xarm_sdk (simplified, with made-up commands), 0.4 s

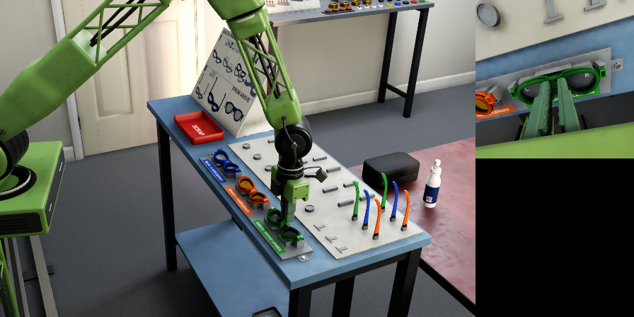R 773 -147 890, -1 0 -100, 27 -96 0, 11. Base. Camera 471 -1256 1705, 14 86 -49, 99 -15 1
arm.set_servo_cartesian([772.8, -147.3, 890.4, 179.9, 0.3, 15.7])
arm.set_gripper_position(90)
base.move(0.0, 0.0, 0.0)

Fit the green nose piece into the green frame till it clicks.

arm.set_servo_cartesian([772.9, -147.3, 887.7, 179.9, 0.3, 15.6])
arm.set_gripper_position(57)
base.move(0.0, 0.1, 0.0)
